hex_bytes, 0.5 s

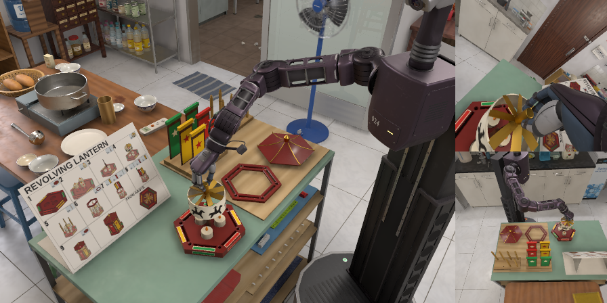R -72 840 901, 0 100 0, -79 0 -62, 7, tips 12 29 104, 23 51 106, 5 45 104, -9 36 47, -18 35 43. Base. Camera 1049, 0 62 78, 100 0 0

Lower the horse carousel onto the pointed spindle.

8057FF823800800800FFF81080C8017F87F07F67FF80E805800800800800800800800800800
